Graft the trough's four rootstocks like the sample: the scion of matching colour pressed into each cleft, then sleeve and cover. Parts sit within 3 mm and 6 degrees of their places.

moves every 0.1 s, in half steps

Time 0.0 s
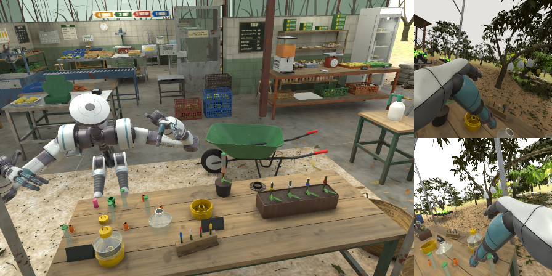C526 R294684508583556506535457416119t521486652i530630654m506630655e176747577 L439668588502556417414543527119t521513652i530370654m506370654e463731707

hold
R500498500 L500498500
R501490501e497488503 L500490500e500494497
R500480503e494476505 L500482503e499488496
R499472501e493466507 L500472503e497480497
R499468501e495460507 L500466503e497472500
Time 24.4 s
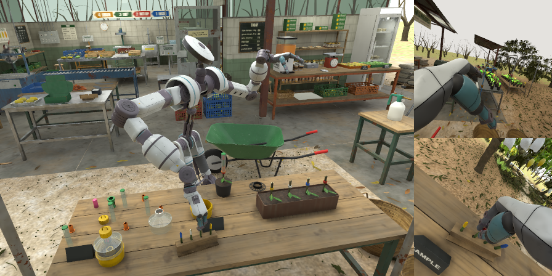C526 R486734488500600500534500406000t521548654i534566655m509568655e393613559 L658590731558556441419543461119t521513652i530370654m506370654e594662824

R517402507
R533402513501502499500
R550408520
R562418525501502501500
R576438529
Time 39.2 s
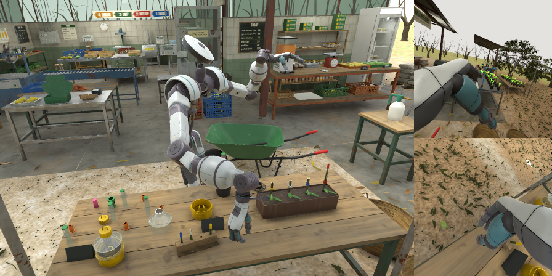C526 R533726462529594516429532438023t522536654i534580655m509579654e458671555 L658590731558556441419543461119t521513652i530370654m506370654e593662824

R396492467483498505500e393478491
R402492474486498505500e399472491
R409488482486496505500e401466494
R414486488487496506500e405458496
R420482494487494506500e409448497
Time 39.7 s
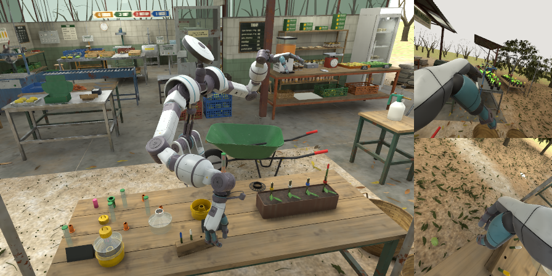C526 R507723455524597503429519432023t522536654i534580655m509579654e431663553 L658590731558556441419543461119t521513652i530370654m506370654e593662824

R425486500490492506500e418448501
R432482504491492508500e425444502
R436484509493492507500e430442503
R442486513495490507500e435438504
R448486517495490507500e445436504
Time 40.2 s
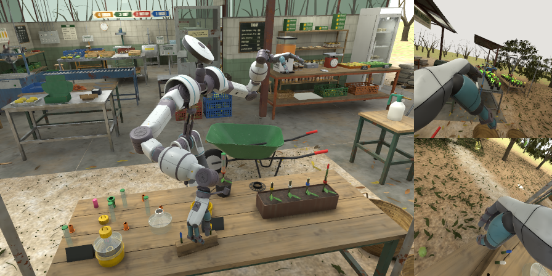C526 R489719456517598496434508425023t522536654i534580655m509579654e411648554 L658590731558556441419543461119t521513652i530370654m506370654e593662824

R452488521497490508500e450432504
R455488524498492507500
R459490526498492507500
R463490527500492506500
R466494530501492507500
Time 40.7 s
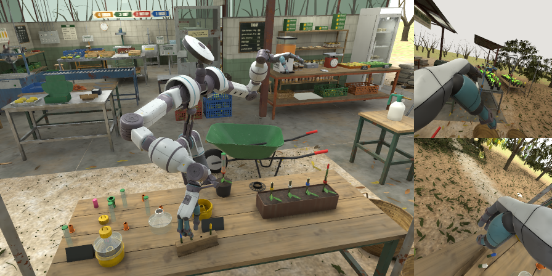C526 R477716462511599493440501420023t522536654i534580655m509579654e399630555 L658590731558556441419543461119t521513652i530370654m506370654e594662824

R468496531504492507500
R471496531504492507500
R474496528502492506500
R475498530502494506500
R477498528504494504500
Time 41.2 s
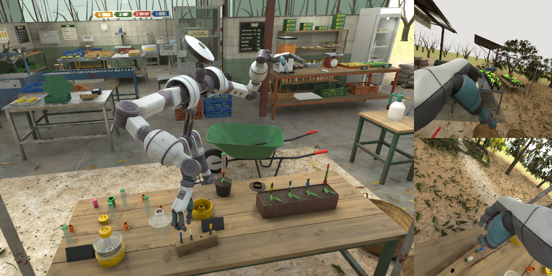C526 R470715470505600495445499416023t522536654i534580655m509579654e395615557 L658590731558556441419543461119t521513652i530370654m506370654e594662824

R480498528504496504500
R481498524504496504500e498460504
R484498522504496504500e504462502
R486500520504496504500e503466503
R489502518e504474502
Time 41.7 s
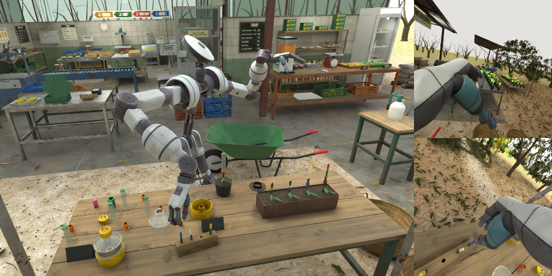C526 R465715477501600499449499414023t522536654i534580655m509579654e395604558 L658590731558556441419543461119t521513652i530370654m506370654e593662824

R491500514503498503500
R494496511
R495500510
R497500505
hold
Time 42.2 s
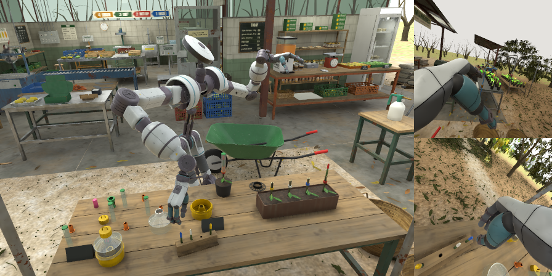C526 R463714480500600500450500414023t522536654i534580655m509579654e395600559 L658590731558556441419543461119t521513652i530370654m506370654e593662824

hold
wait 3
R501498499
hold
hold
hold
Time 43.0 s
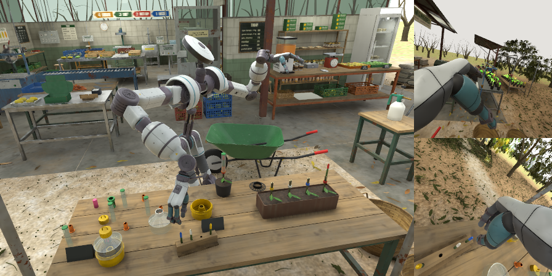C526 R464714480500600500450500414023t522536654i534580655m509579654e395600559 L658590731558556441419543461119t521513652i530370654m506370654e593662824

R500512500
R500526500
R500544500501500501500
R499554499
R500550500
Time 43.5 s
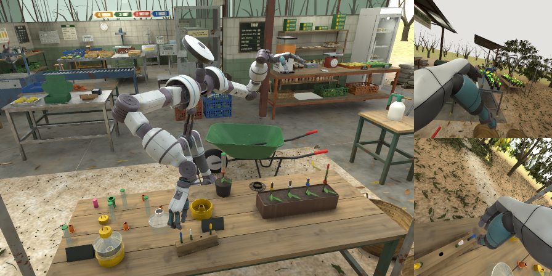C526 R463724480499600501450500414023t522536654i534580655m509579654e395608558 L658590731558556441419543461119t521513652i530370654m506370654e593662824

R500536500
R500516500
hold
hold
hold
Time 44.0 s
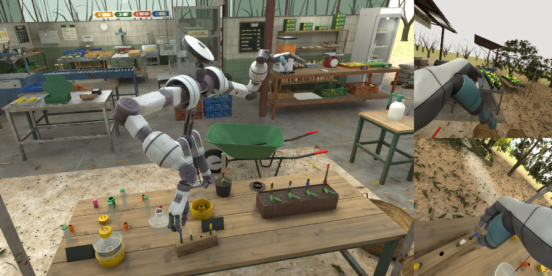C526 R463727480499600500450500414023t522536654i534580655m509579654e395612557 L658590732558556441419543461119t521513652i530370654m506370654e593662824

R500516500
R500530500
R500544500500498497500
R500548500t500503500i500498500m500499500
R500542500t500506500i500494500m500496500
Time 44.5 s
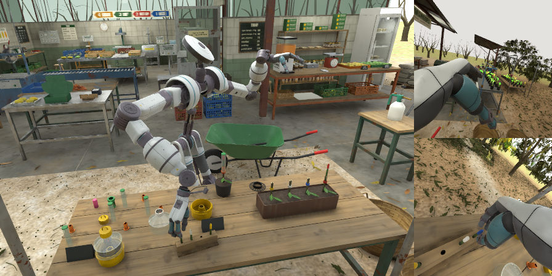C526 R463736480501600501450501413021t522537654i534579655m509579654e396618557 L658590731558556441419543461119t521513652i530370654m506370654e593662824

R501532501
R500516500t500505500i500494500m500495500
Rt500505500i500494500m500495500
Rt500505500i500494500m500495500
Rt499505500i500494500m500495500
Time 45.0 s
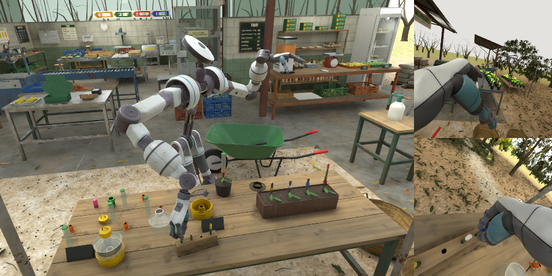C526 R463739480501600500450501413005t522545654i534569655m509571654e396622557 L658590731558556441419543461119t521513652i530370654m506370654e593662824

Rt499505499i500494499m500495500
Rt500505499m500495500
Rt500502499i500498499m500500499
Rt500504499m500499499
hold
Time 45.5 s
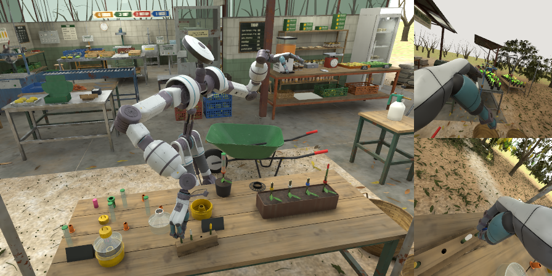C526 R463739480501600500450500413000t521548653i534566654m509570654e396622557 L658590731558556441419543461119t521513652i530370654m506370654e593662824

Ri499498500m500498499
R500496500
R500482500
R500462500
R501434499
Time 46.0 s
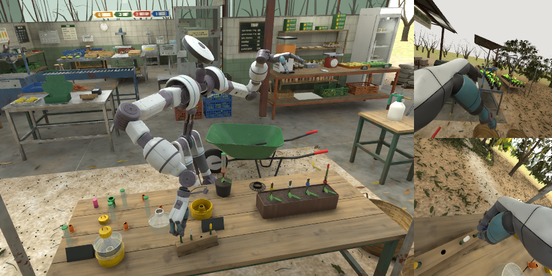C526 R463736480501600500450500413000t521548653i534565655m509569654e396618557 L658590731558556441419543461119t521513652i530370654m506370654e593662824

R504412502
R517398507500492500500
R533398516500484500500
R551404522500480500500
R561418526503480500500
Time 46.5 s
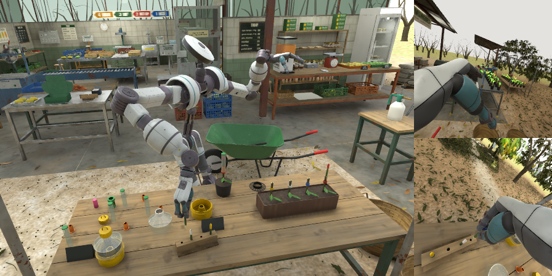C526 R472708483501600499460500408000t521548653i534565655m509569654e395599559 L658590732558556441419543461119t521513652i530370654m506370654e593662824

R557444525503476500500
R551468522500472500500e503480503
R555484523500466500500e506484500
R565484528500462500500e506498498
R574486533501462499500
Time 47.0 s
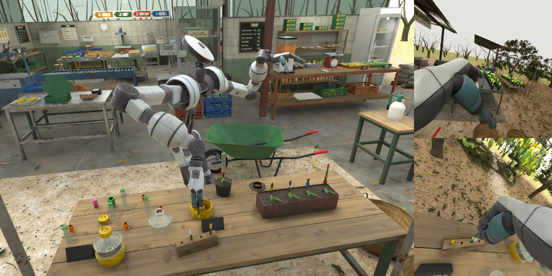C526 R487701490500600500488500401000t521548653i534565655m509569654e396595560 L658590731558556441419543461119t521513652i530370654m506370654e593662824

R579486535500462497500
R579484535500462497500
R579486535500462500500
R579486535500462500500
R579486535500462497500
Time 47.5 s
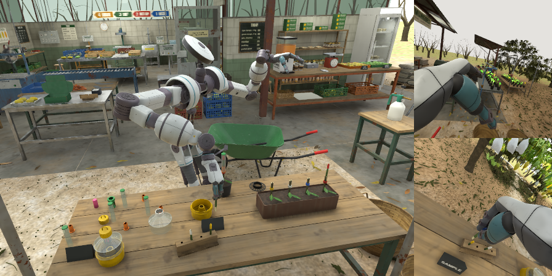C526 R508697500500600500523500403000t521548653i534565655m509569654e396605557 L658590731558556441419543461119t521513652i530370654m506370654e593662824

R580484533500462497500
R581486535499462499500
R580488536500462500500
R579484535500462500500
R580484533499460499500
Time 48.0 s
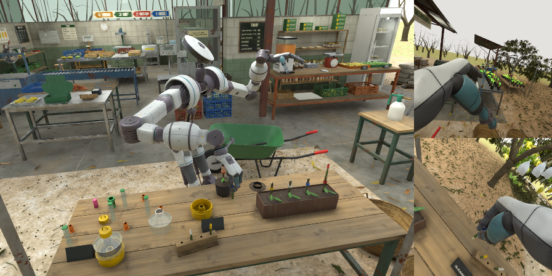C526 R529693509500600499555500417000t521548653i534565655m509569654e400635556 L658590731558556441419543461119t521513652i530370654m506370654e593662824

R581486535499460499500
R580486536500462500500
R580484536500462500500
R581484535499462499500
R580486536501462499500
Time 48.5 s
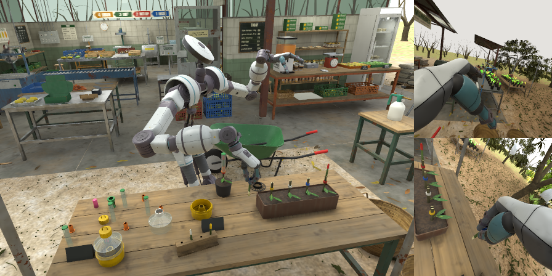C526 R550689518500600499581499441000t521548653i534565655m509569654e416655554 L658590731558556441419543461119t521513652i530370654m506370654e593662824

R580484536501462499500
R579484535499462499500
R580486536499462499500
R579486535500462500500
R579484535500462500500
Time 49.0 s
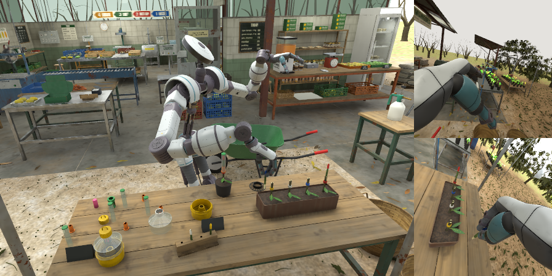C526 R571685527500600499596499473000t521548653i534565655m509569654e437665553 L658590731558556441419543461119t521513652i530370654m506370654e593662824

R576486534500462500500
R572488533501462499500
R566490530500462497500
R565494528499464499500
R566496530500466500500
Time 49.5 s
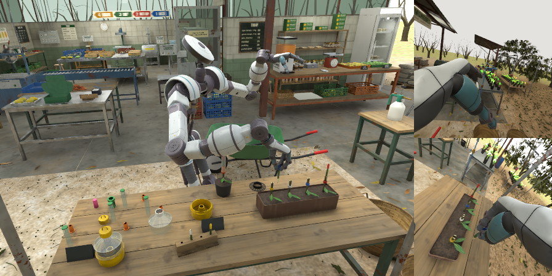C526 R588683535501600499600499503000t521548653i534565655m509569654e459668553 L658590731558556441419543461119t521513652i530370654m506370654e593662824

R579498535500464500500
R591502540500462500500
R592508541499462499500
R585510539497464500500
R580512536497464500500
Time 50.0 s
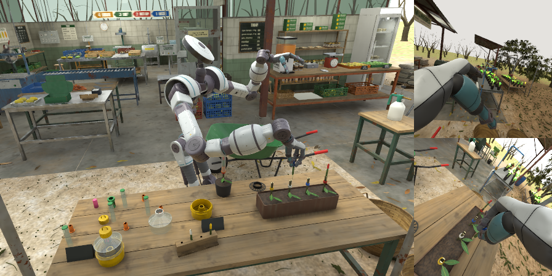C526 R613684546501600499592499540000t521548653i534565655m509569654e485667558 L658590731558556441419543461119t521513652i530370654m506370654e593662824

R579510535500462500500
R579512535500462500500
R579512535500462500500
R577512536497464500500
R572510533497466500500
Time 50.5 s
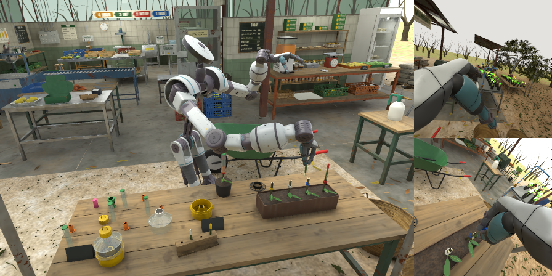C526 R633688555502600499573500569000t521548653i534565655m509569654e512661568 L658590731558556441419543461119t521513652i530370654m506370654e593662824

R554506525497474500500
R534504515500484500500
R515502505500492500500
hold
R500500500
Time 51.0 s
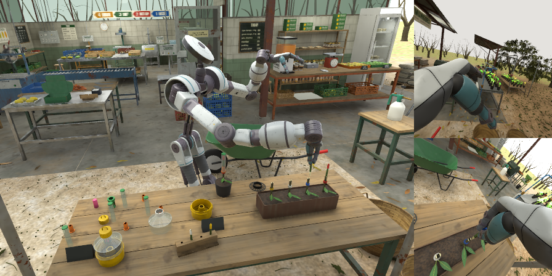C526 R639688557502600499565500576000t521548653i534565655m509569654e524655574 L658590731558556441419543461119t521513652i530370654m506370654e593662824

hold
hold
R500500500
R499504499501500501500
R500510497504500504500
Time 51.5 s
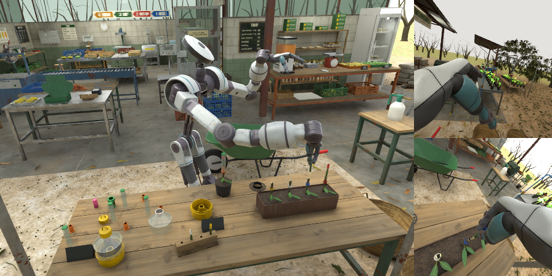C526 R639689557501600500565500576000t521548653i534565655m509569654e524655574 L658590731558556441419543461119t521513652i530370654m506370654e593662824

R503518497504500504500
R503524497504502504500
R500530497
R500534500
R500530500
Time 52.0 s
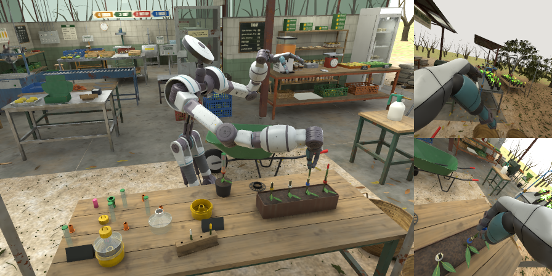C526 R640696557498600502565500576000t521548653i534565655m509569654e526655576 L658590731558556441419543461119t521513652i530370654m506370654e593662824

R500524500
R500516500
R500512500
R500506500t500502500i500499500
Rt500499500i500501500m500500501
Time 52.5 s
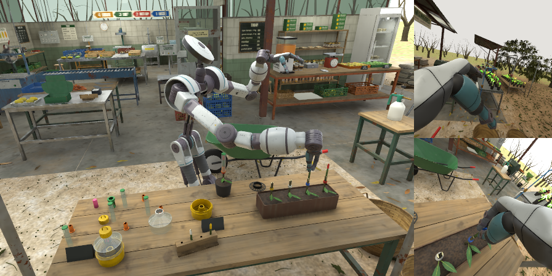C526 R640699557498600502565500576000t521548654i534565655m509569654e526657577 L658590731558556441419543461119t521513652i530370654m506370654e593662824

Rm500501500
hold
Rt500499500i500502500m500502500
Rt500498500m500502500
Rt500495500i500506500m500506500
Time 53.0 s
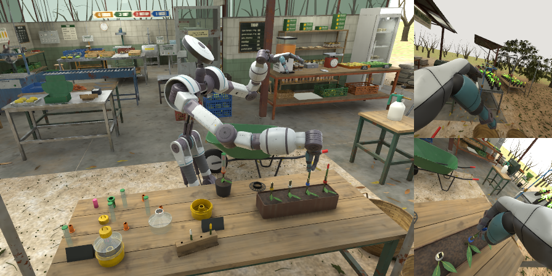C526 R640700557498600502565500576004t521546653i534568655m509572654e526657577 L658590731558556441419543461119t521513652i530370654m506370654e593662824

Rt500492500i501513500m500510500
Rt500491500i500514500m500511500
Ri500508500m500506500
Rm500501500
Rm500498500
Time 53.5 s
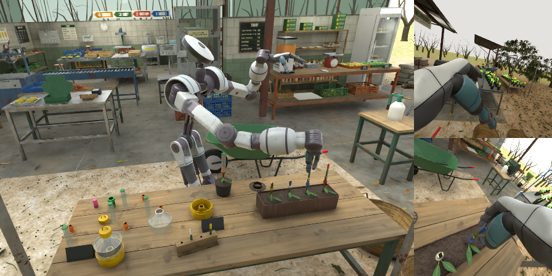C526 R640700557498600502565500576024t521536653i534580655m509581654e526657577 L658590731558556441419543461119t521513652i530370654m506370654e593662824

R500498500
R500494500
R500484500
R500470500
R505460506497500503500
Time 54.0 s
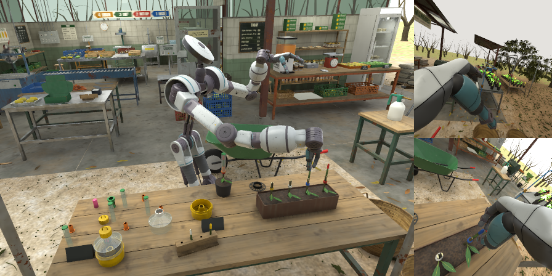C526 R640695557498600502565500576024t521536653i534580655m509580654e526656576 L658590731558556441419543461119t521513652i530370654m506370654e593662824

R513460515490500506500
R521470527482500510500e522468507
R528486534479500513500
R524498527482500510500
R512500513
